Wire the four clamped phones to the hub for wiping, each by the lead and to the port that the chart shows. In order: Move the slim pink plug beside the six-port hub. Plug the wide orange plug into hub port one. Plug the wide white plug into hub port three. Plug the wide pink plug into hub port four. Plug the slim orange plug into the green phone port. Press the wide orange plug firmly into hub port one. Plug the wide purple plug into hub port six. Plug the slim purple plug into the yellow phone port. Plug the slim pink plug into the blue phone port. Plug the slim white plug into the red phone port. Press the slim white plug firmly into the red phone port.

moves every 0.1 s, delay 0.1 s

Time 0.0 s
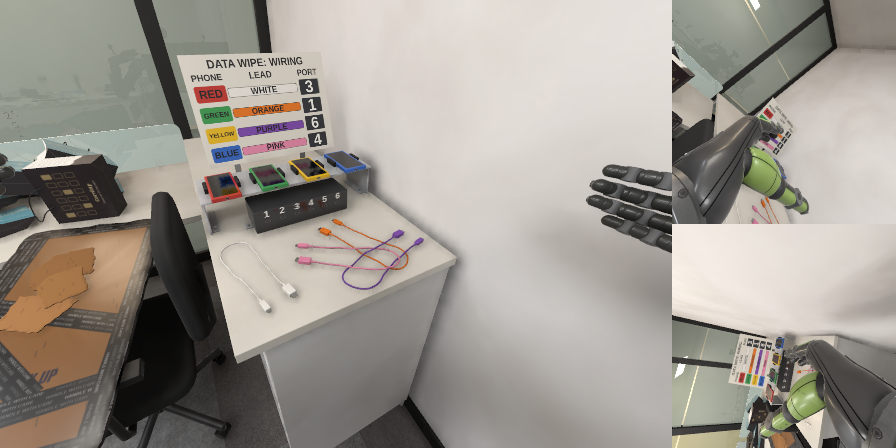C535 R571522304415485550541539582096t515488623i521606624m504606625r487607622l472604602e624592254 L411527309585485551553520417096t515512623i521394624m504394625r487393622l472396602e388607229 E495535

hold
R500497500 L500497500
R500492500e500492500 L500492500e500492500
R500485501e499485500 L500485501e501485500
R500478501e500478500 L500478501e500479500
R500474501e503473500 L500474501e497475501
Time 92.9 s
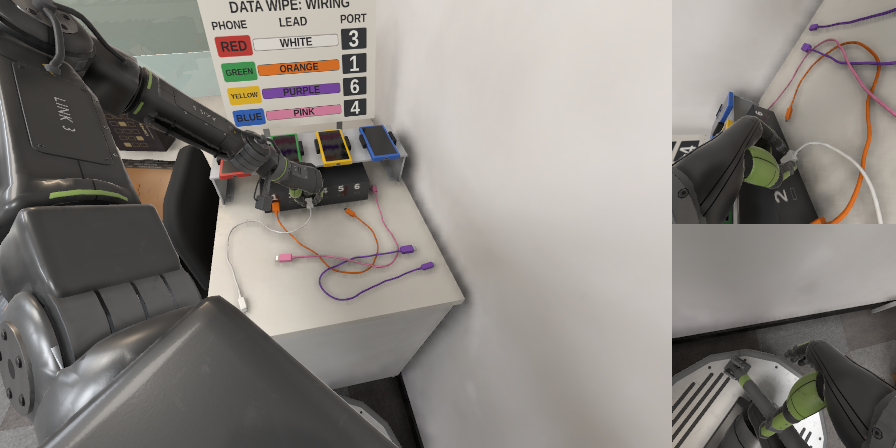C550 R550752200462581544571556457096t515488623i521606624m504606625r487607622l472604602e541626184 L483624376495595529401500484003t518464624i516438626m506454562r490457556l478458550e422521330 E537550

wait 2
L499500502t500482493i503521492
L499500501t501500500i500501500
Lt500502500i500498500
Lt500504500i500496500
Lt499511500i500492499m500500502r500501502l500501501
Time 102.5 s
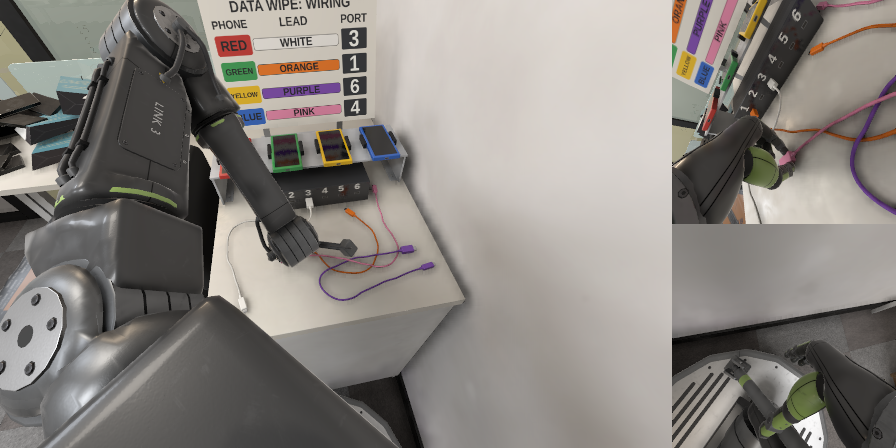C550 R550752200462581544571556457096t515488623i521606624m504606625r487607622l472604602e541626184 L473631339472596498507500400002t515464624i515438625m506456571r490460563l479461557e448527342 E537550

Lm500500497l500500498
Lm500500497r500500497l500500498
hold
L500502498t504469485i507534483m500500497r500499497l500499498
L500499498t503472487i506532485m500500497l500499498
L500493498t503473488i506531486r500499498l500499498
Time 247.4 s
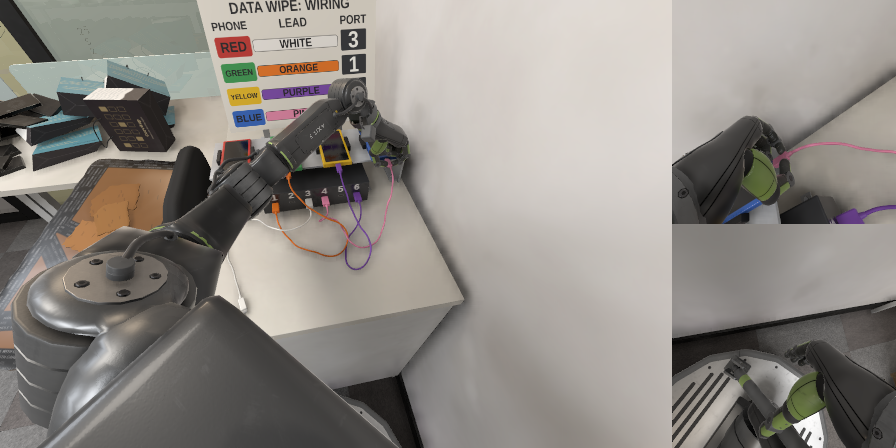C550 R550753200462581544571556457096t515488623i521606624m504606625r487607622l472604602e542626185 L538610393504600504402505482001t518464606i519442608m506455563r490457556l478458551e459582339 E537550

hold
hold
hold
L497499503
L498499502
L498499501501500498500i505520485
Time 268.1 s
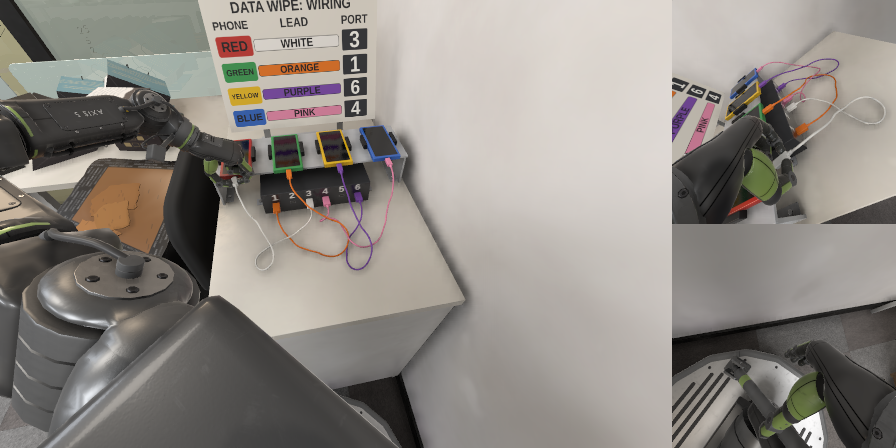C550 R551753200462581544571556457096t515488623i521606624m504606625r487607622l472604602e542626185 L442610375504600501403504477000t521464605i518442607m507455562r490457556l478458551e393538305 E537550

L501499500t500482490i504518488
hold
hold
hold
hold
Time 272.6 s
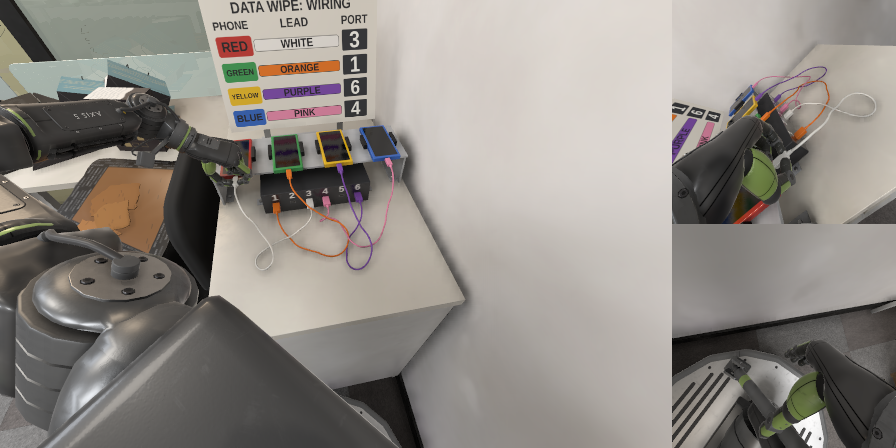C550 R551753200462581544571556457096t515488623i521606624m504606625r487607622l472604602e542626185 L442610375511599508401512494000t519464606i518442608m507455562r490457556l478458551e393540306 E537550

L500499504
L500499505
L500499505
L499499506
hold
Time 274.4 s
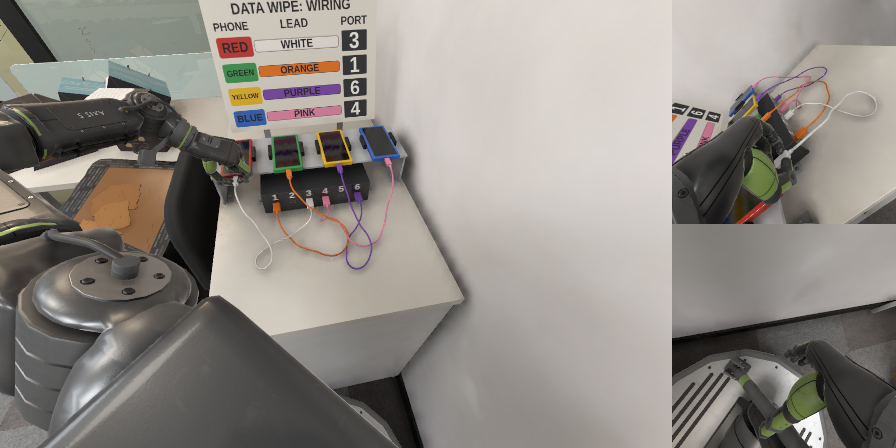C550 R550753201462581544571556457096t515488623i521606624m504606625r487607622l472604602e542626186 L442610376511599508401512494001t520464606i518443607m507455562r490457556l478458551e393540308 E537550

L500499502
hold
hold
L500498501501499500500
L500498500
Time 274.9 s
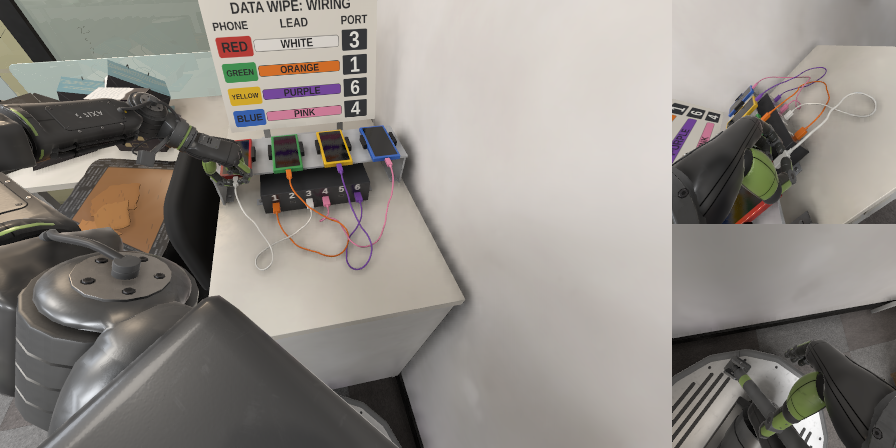C550 R550753200462581544571556457096t515488623i521606624m504606625r487607622l472604602e542626185 L442610376512599507401512494000t520463606i518442608m507455562r490457556l478458551e393540307 E537550

hold
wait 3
L501499501
hold
L501500502
hold
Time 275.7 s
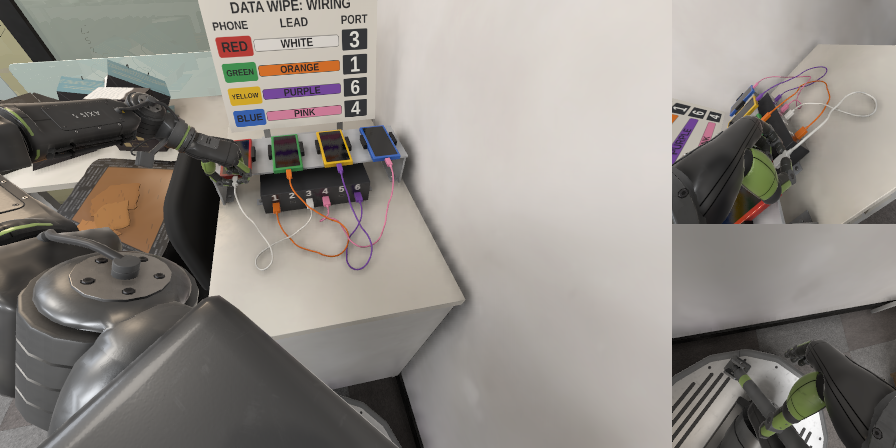C550 R551753200462581544571556457096t515488623i521606624m504606625r487607622l472604602e542626185 L442610375512599508401512494000t520463606i518442608m507455562r490457556l478458551e393540306 E537550

L500499503i504519487
L500499504
hold
L500499505
hold
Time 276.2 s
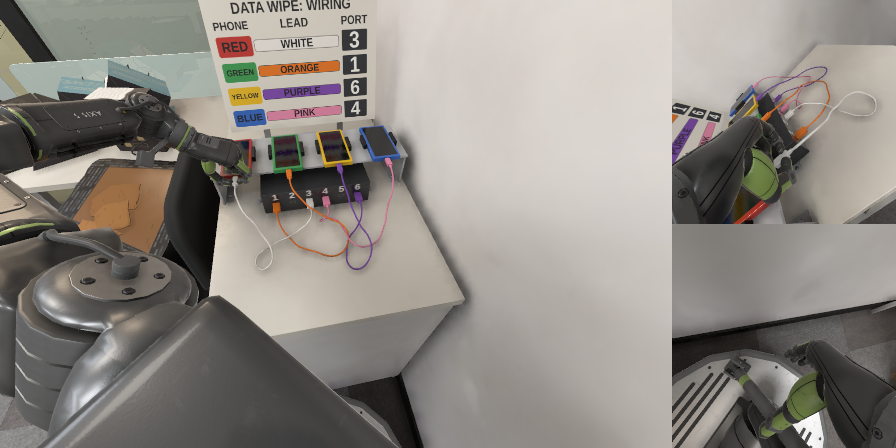C550 R550753200462581544571556457096t515488623i521606624m504606625r487607622l472604602e542626185 L442610376512599508401512494000t521463606i519442608m507455562r490457556l478458551e393540307 E537550

L500500506
L499500506
L499499507
Lt499483490
L499500508
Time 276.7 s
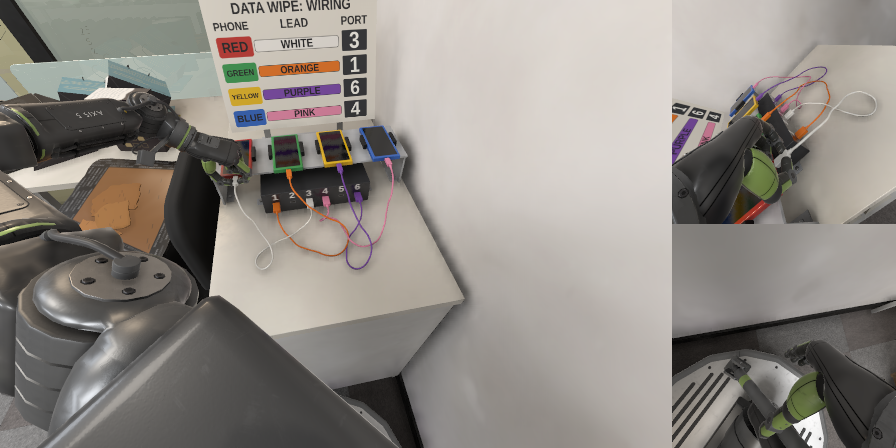C550 R550753201462581544571556457096t515488623i521606624m504606625r487607622l472604602e542626186 L442610377512599508401512494000t521463606i519442608m507455562r490457556l478458551e393541308 E537550

hold
L498499509
hold
L501501502500500500500t499482489
L501501501
L500500502
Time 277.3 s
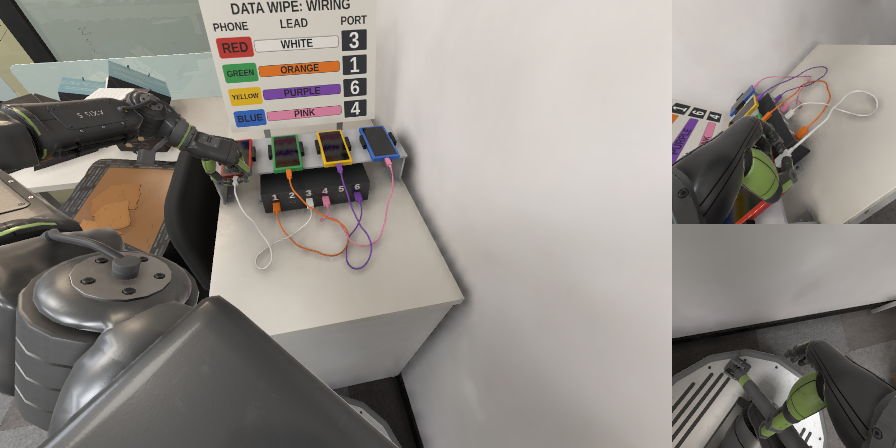C550 R550753201462581544571556457096t515488623i521606624m504606625r487607622l472604602e542626186 L442610377512599508401512494000t522463605i519442608m507455562r490457556l478458551e393541308 E537550

hold
hold
hold
L500499502500499501500
L501499501
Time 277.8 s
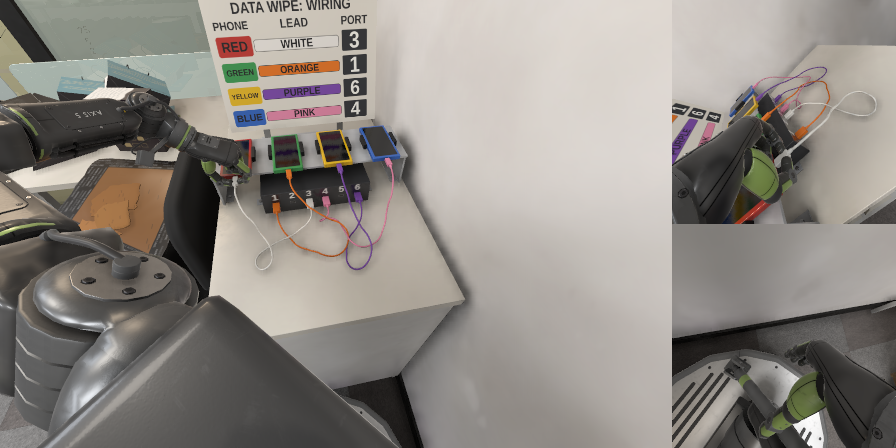C550 R550753200462581544571556457096t515488623i521606624m504606625r487607622l472604602e542626185 L442610376512599508401512494000t522463605i519442608m507455562r490457556l478458551e393540307 E537550

hold
hold
hold
hold
L500500501
L500500502
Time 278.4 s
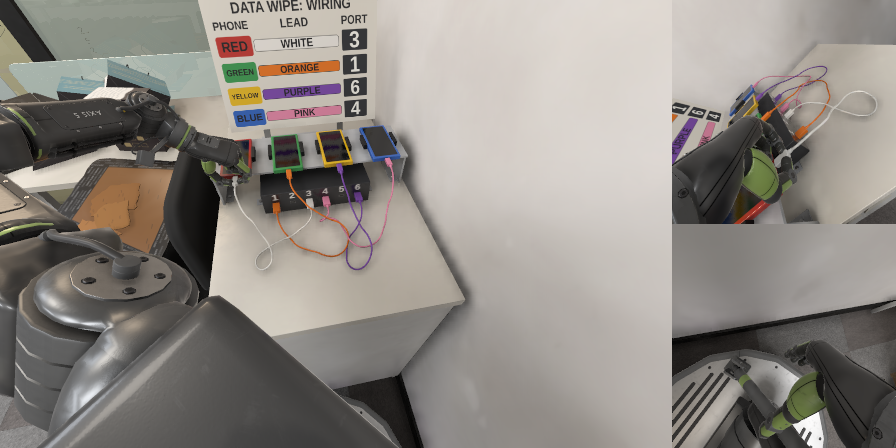C550 R550753200462581544571556457096t515488623i521606624m504606625r487607622l472604602e542626185 L442610376511599508401512494000t521463605i519442608m507455562r490457556l478458551e393540306 E537550

hold
L500499503
L500499504
hold
L499500505
L499500506
hold
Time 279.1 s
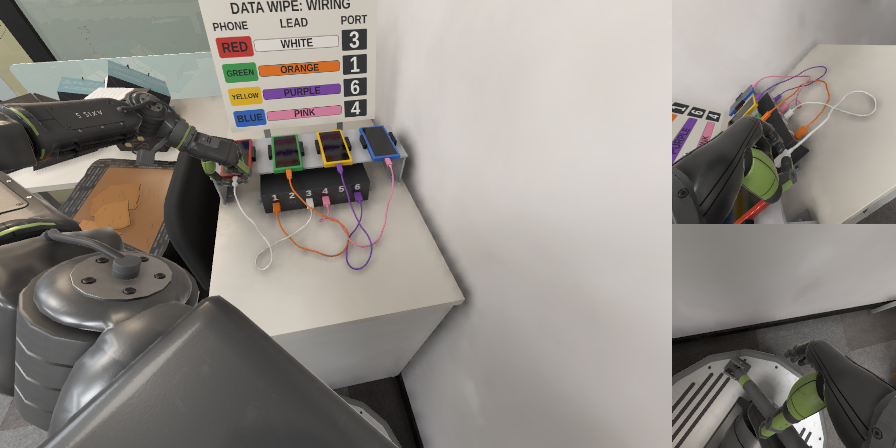C550 R550753201462581544571556457096t515488623i521606624m504606625r487607622l472604602e542626185 L441610376511599507401512494000t522463605i519442608m507455562r490457556l478458551e393540307 E537550

L499499507
hold
L499500508
L498500508
L498499509
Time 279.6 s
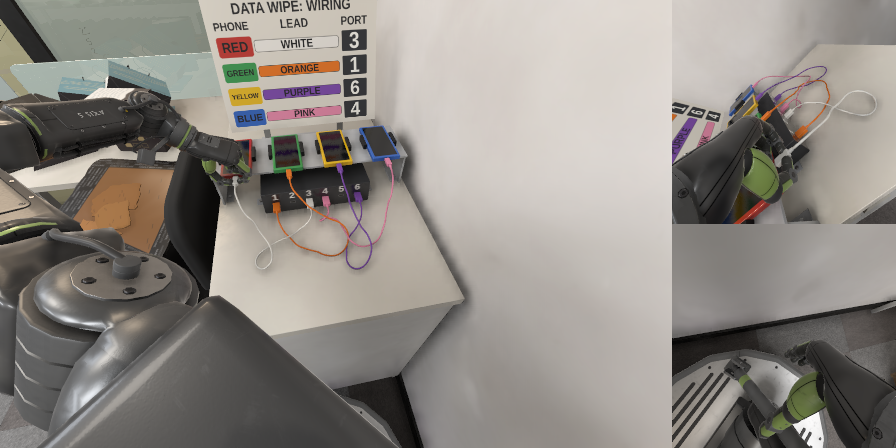C550 R550753201462581544571556457096t515488623i521606624m504606625r487607622l472604602e542626186 L441610377511599507401512494000t522463605i519442608m507455562r490457556l478458551e394541308 E537550

hold
L498500510
hold
L500500502500500500500
L500500501
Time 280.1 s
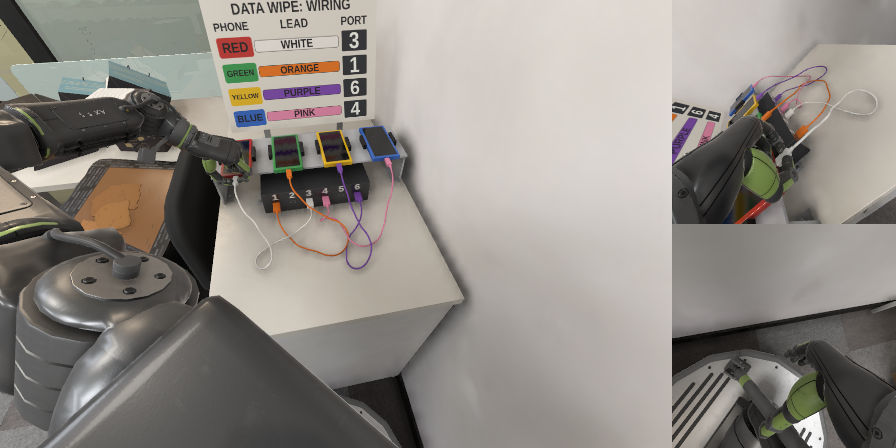C550 R550753201462581544571556457096t515488623i521606624m504606625r487607622l472604602e542626186 L441610378511599508401512494000t524462605i519442608m507455562r490457556l478458551e394541309 E537550

hold
L500499502500499500500
hold
hold
L500499501
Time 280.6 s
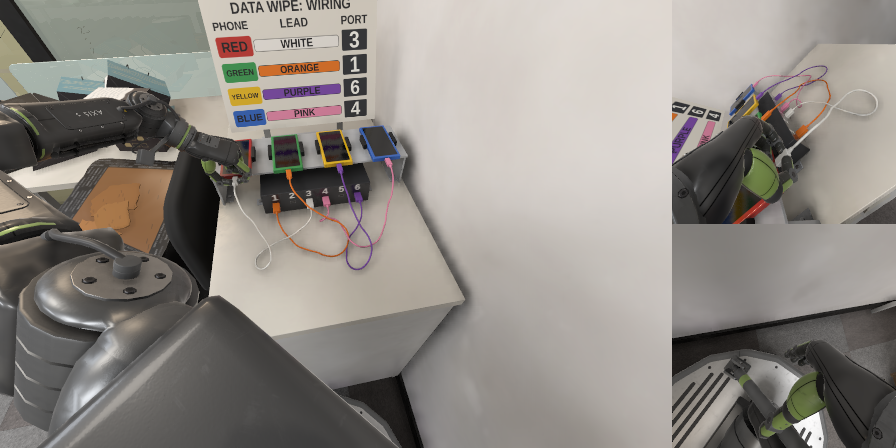C550 R550753200462581544571556457096t515488623i521606624m504606625r487607622l472604602e542626185 L441610376511599508401512494000t523463605i519442608m507455562r490457556l478458551e393540307 E537550

L500499500
hold
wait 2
L501499501
hold
L502499502
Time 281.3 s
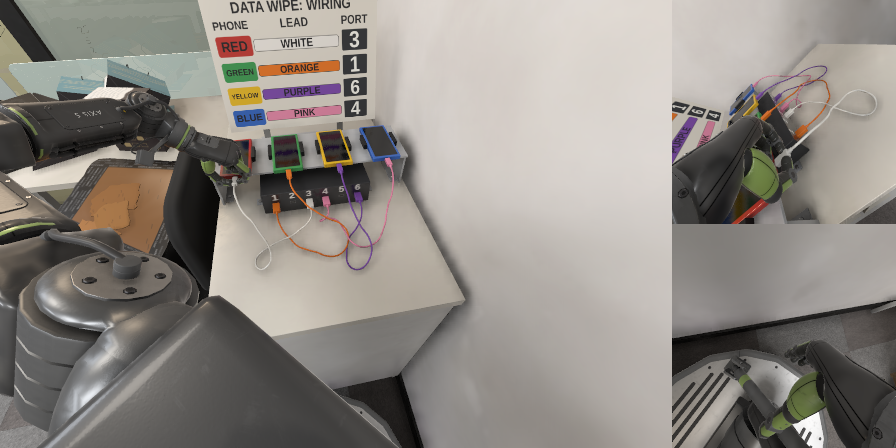C550 R550753200462581544571556457096t515488623i521606624m504606625r487607622l472604602e542626185 L441610376511599507401512494000t522463605i519442608m507455562r490457556l478458551e393540307 E537550

hold
hold
L501500503
L501500504
L501499504
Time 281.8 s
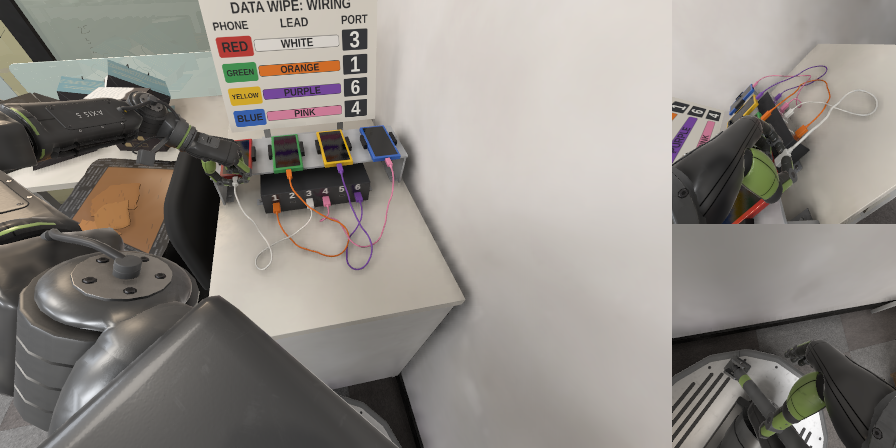C550 R551753200462581544571556457096t515488623i521606624m504606625r487607622l472604602e542626185 L442611376511599507401512494000t522462605i519442608m507455562r490457556l478458551e394540307 E537550

L501499505
L500499506
hold
L500500506
hold
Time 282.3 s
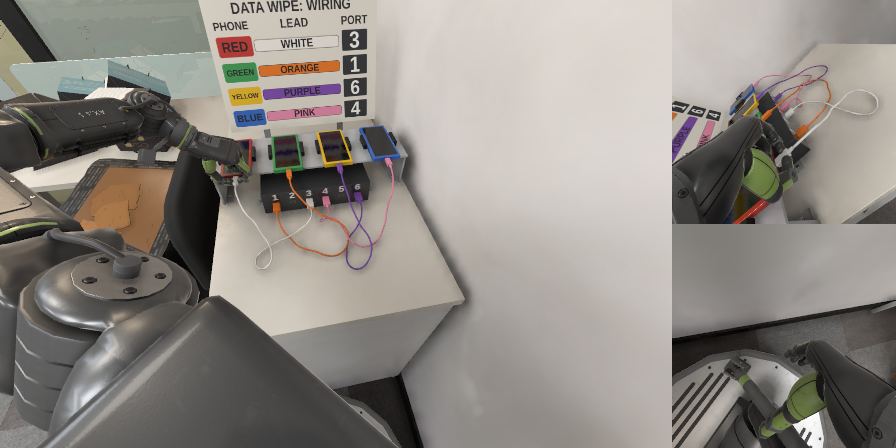C550 R550753201462581544571556457096t515488623i521606624m504606625r487607622l472604602e542626185 L441610377511599507401512494000t523462605i519442608m507455562r490457556l478458551e394541308 E537550

L500499506
L499499507
hold
L499500508
hold
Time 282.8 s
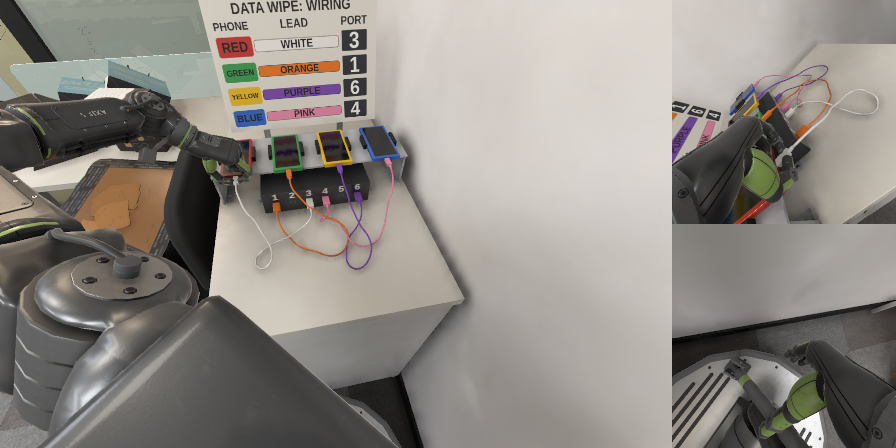C550 R550753201462581544571556457096t515488623i521606624m504606625r487607622l472604602e542626186 L441610378511599507401512494000t524462605i519442608m507455562r490457556l478458551e394541309 E537550

L498500508
L498500509
L498500509501499500500
L498500508
L498499508
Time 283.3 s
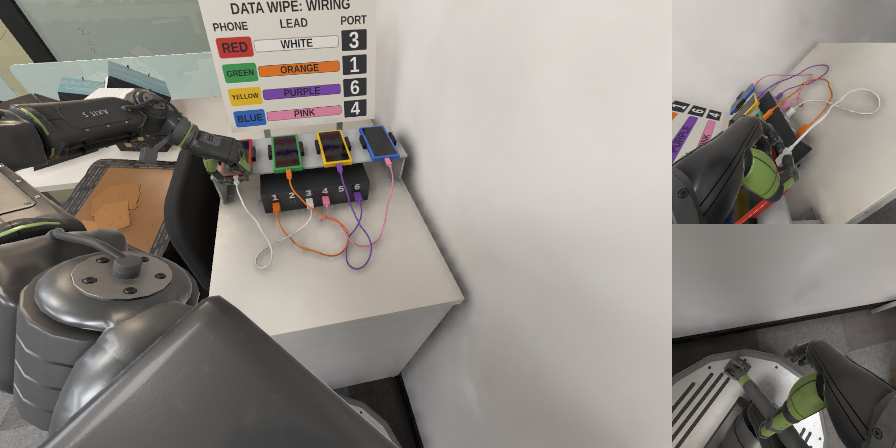C550 R550753201462581544571556457096t515488623i521606624m504606625r487607622l472604602e542626186 L441611379512599508401512494000t524462605i519442608m507455562r490457556l478458551e394542310 E537550

L498499509
L498499510
L501501502500500500500
L500500502
hold
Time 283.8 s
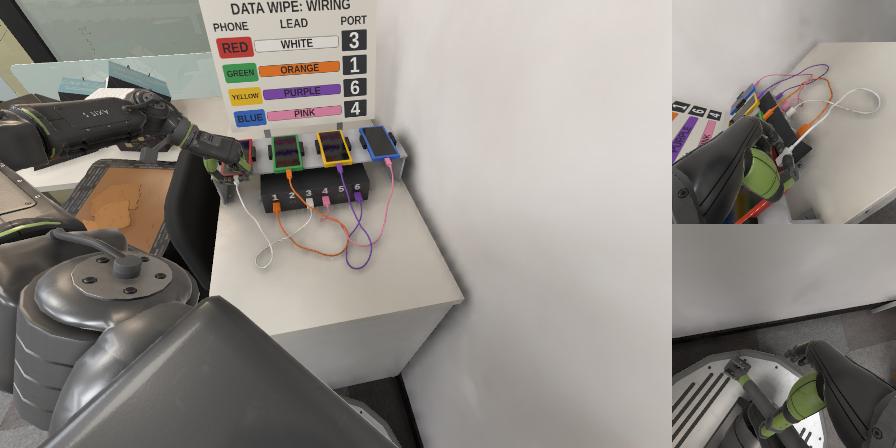C550 R550753201462581544571556457096t515488623i521606624m504606625r487607622l472604602e542626186 L442611379512599508401512494000t524462605i519442608m507455562r490457556l478458551e394542310 E537550

hold
hold
hold
L500499503500499500500
L500499502
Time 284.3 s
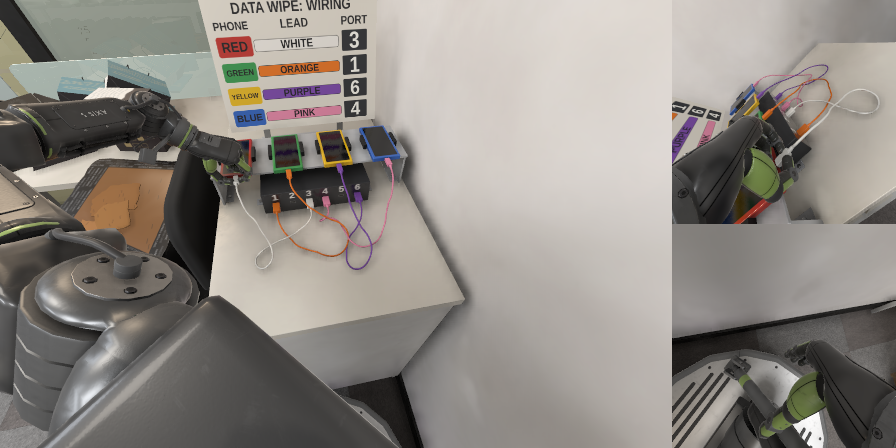C550 R550753201462581544571556457096t515488623i521606624m504606625r487607622l472604602e542626185 L441611378512599508401512494000t524462605i519442608m507455562r490457556l478458551e394541309 E537550

L501499500
L501499499
L502499499
hold
hold
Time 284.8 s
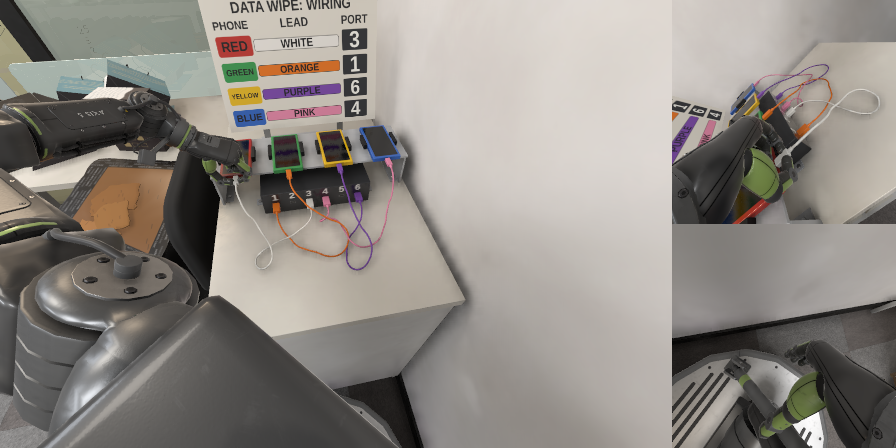C550 R551753200462582544571556457096t515488623i521606624m504606625r487607622l472604602e543626185 L442611377512599508401512494000t523462605i519442608m507455562r490457556l478458551e394541307 E537550

hold
hold
L502499499
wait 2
Lt499491495i502510494
Lt501500500i500501500
Lt500502500i500498500
L502499500t500504502i499496500
Lt497510500i499489499m500501503r500501502l500501501
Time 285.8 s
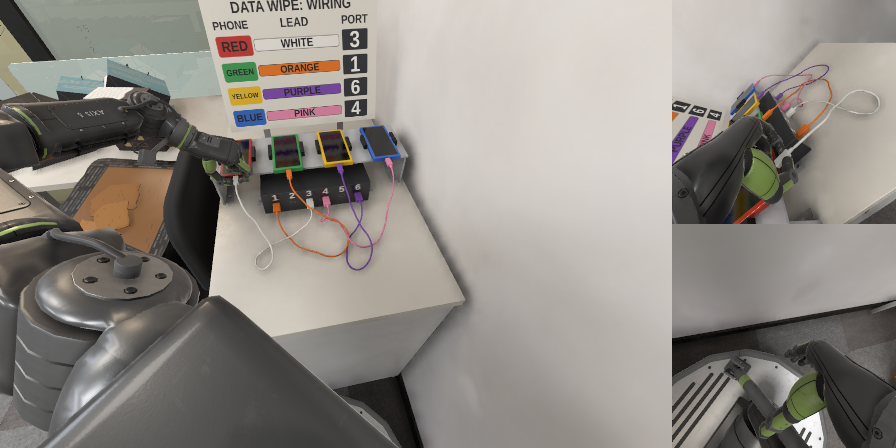C550 R551753200462582544571556457096t515488623i521606624m504606625r487607622l472604602e543626184 L442611377512599508401512494002t523464606i518440609m507455562r490457556l478458551e394540307 E537550

Lt496517500i498484498m500501506r500503503l500500503
Lt495513501i499489499m500500507r500502506l501502505
Lm500500506r500501504l500501503
Lt498501500m500500505l501502504
Li500501500m500501504r500499504
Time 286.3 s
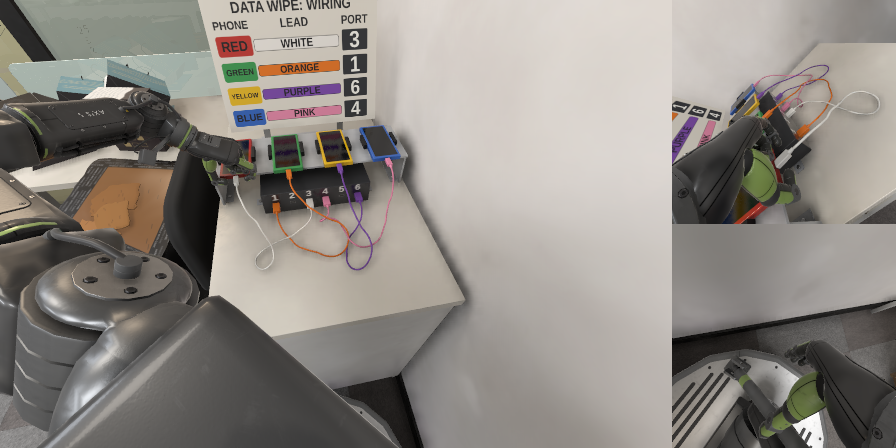C550 R551753200462582544571556457096t515488623i521606624m504606625r487607622l472604602e543626185 L442611377512599508401512494025t518480607i517426608m507455569r490460561l478460555e394541307 E537550

Lm500501503l501501503
Lt499500500
Lr500500502l500500502
hold
Lr500501501
hold
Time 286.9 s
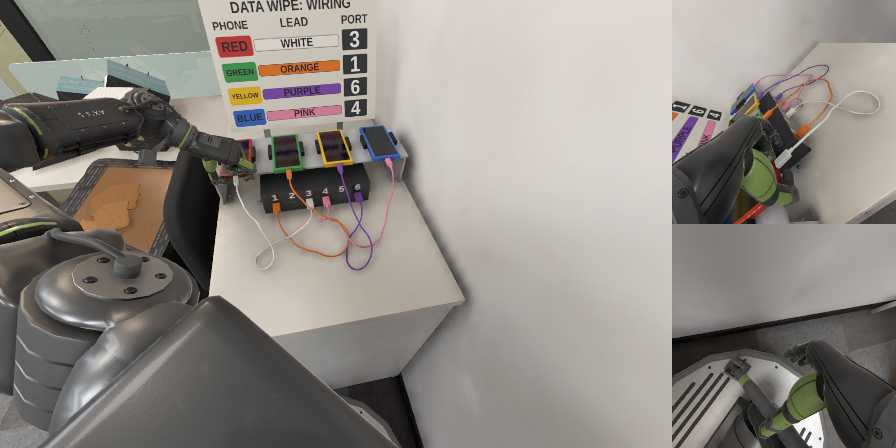C550 R551753200462581544571556457096t515488623i521606624m504606625r487607622l472604602e543626185 L442611377512599508401512494023t516480607i517426608m507457574r490460566l478461560e394541307 E537550

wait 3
L501499500
hold
hold
L502490492
L503481481
L504475466501499502500
L506474454501498503500
L506476447501497504500
